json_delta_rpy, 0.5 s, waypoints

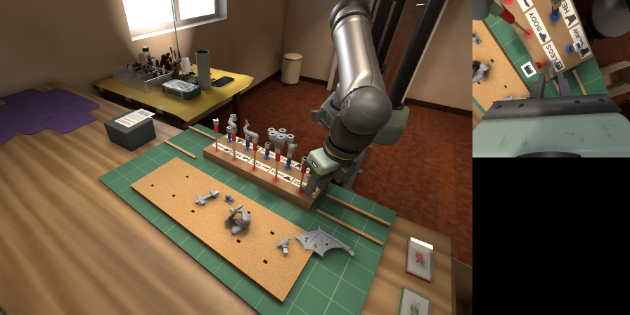R 668 60 82, -9 -22 -97, -88 47 -2, 25. Base. Camera 1122 138 491, -66 -44 -61, -56 83 0

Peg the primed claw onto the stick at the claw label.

{"arm": {"position": {"x": -1.8, "y": -4.4, "z": -23.9}, "rotation": {"roll": 0.5, "pitch": 0.1, "yaw": 0.0}}, "base": {"forward": -0.1, "left": 0.0, "turn_left": 0.0}}
